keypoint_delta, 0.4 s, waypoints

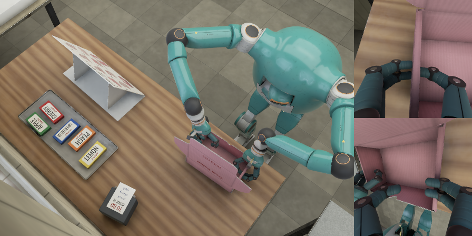R 123 1382 571, 30 91 -30, -73 42 54, 44, tips 0 -31 130, 12 30 131, -12 30 131. L 275 1444 442, -32 84 -45, -81 0 59, 5, tips 0 14 127, 12 -7 130, -12 -8 130. Base. Camera 1479, -1 89 45, 100 1 0

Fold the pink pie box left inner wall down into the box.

R498514502508494496501501502t500500500i500500500m500512505 L495513501511501495504499500t500494497i500504498m500507497 B500500500
